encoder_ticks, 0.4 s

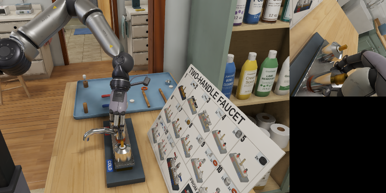R joints 138 43 -100 113 15 -40 75, -111 -481 982, 1 12 -99, -97 23 2, 25, tips 13 21 104, 20 58 105, 4 59 105, -9 36 47. Torso joints 801. Base. Camera -715 -450 1438, 85 -16 -50, -19 -98 -1
3619,2539,915,3336,2222,1598,2902,25,13,21,104,20,58,105,4,59,105,-9,36,47,801,0,0,2048

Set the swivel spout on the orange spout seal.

3616,2544,920,3332,2225,1597,2909,13,13,20,104,20,59,105,4,60,105,-9,36,47,801,0,0,2048
